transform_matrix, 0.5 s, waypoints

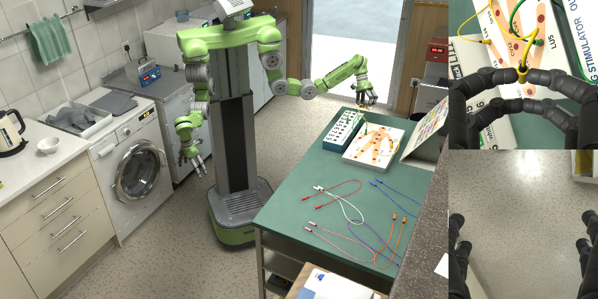R 398 -341 912, -2 3 -100, 87 48 0, 126, tips 18 -74 147, 18 74 147, -18 74 147, -18 -74 147. L 313 669 970, 60 -3 -80, -78 -27 -57, 6, tips 18 10 131, 18 -12 130, -18 -6 129, -18 6 130. Base. Camera 1975 -508 2111, -80 17 -57, 27 96 -9
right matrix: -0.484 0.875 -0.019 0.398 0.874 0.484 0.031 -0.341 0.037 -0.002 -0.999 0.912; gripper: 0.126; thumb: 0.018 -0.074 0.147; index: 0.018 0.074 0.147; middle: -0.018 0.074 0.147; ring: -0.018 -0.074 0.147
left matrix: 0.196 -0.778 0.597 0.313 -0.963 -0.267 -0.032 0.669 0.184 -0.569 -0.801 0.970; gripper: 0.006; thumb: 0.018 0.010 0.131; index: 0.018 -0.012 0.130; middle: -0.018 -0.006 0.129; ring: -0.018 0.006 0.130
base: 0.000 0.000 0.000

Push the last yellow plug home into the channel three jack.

right matrix: -0.484 0.875 -0.020 0.398 0.874 0.484 0.032 -0.341 0.038 -0.002 -0.999 0.912
left matrix: 0.377 -0.717 0.586 0.276 -0.809 -0.563 -0.169 0.642 0.451 -0.410 -0.792 0.955; gripper: 0.000; thumb: 0.018 0.005 0.128; index: 0.018 -0.003 0.125; middle: -0.018 0.000 0.126; ring: -0.018 0.000 0.126
